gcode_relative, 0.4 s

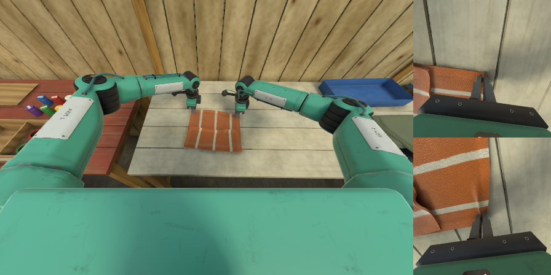R 667 -179 816, 0 0 -100, 99 -11 0, 4. L 702 76 816, 1 0 -100, 99 -11 1, 6. Base. Head 0 58. Camera 124 -1 1439, 53 0 -85, 0 -100 0

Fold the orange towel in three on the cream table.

T1 G91 G1 X-1.0 Y0.3 Z1.7 A0.0 B0.0 C0.0 S3.2
T2 G91 G1 X-0.9 Y0.5 Z2.4 A0.2 B0.1 C0.2 S4.8
